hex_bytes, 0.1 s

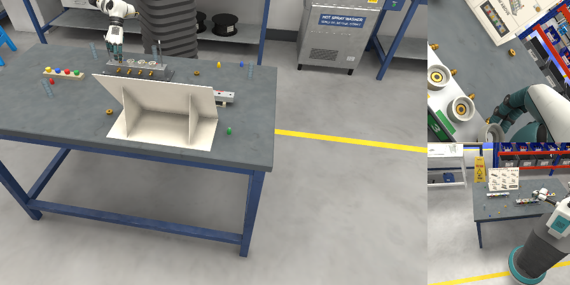R -459 726 1308, -16 99 -4, 9 -2 -100, 27, tips 15 25 124, 24 67 125, 6 66 125, -10 43 56, -22 42 51. Base. Camera 1663, 1 71 70, 100 -1 0

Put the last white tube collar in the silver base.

801800804800800800DF8800800800800800800800800800800800800800800800800800800
